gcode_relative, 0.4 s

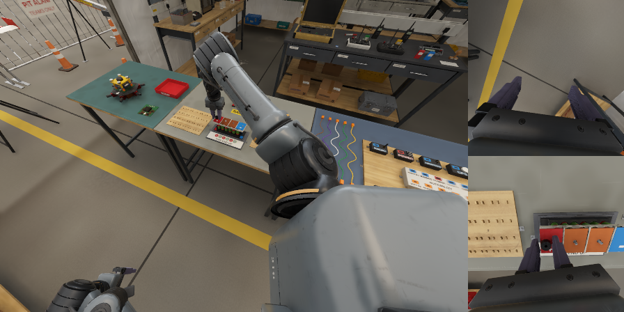R 323 -767 101, -1 0 -100, -99 17 1, 27. L 534 30 20, 0 0 -100, 0 100 0, 94. Base. Head -85 55. Camera 166 -72 715, 5 -57 -82, -100 -8 0

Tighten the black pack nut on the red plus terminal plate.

T1 G91 G1 X0.5 Y-0.3 Z-0.6 A0.3 B-0.1 C45.1 S26.5
